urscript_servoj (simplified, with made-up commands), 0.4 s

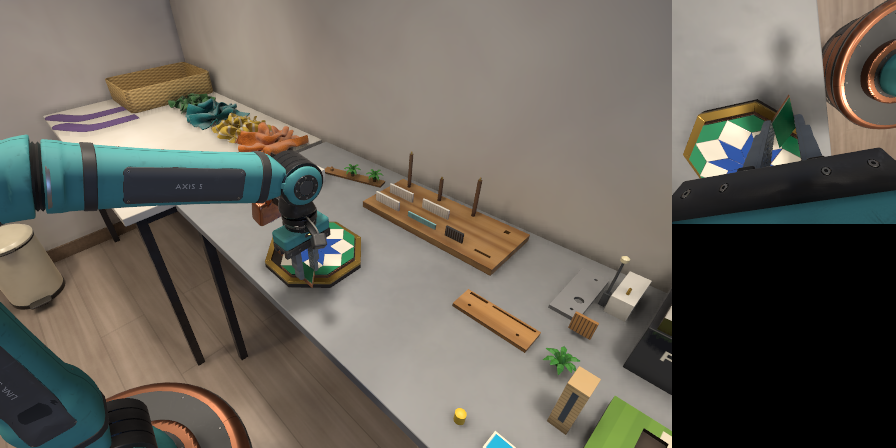R joints -13 -11 120 -1 70 -98, 517 102 68, 1 -1 -100, -93 -37 0, 28. Base. Camera 387 -508 637, 25 77 -59, 94 -35 -5
servoj([-0.2243, -0.1902, 2.1008, -0.0112, 1.2235, -1.7173])
rq_move(190)
set_base([0.000, 0.000, 0.0000])

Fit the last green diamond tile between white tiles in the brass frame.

servoj([-0.4488, -0.1969, 2.1096, -0.0026, 1.2227, -1.4970])
rq_move(199)
set_base([0.000, 0.000, -0.0001])
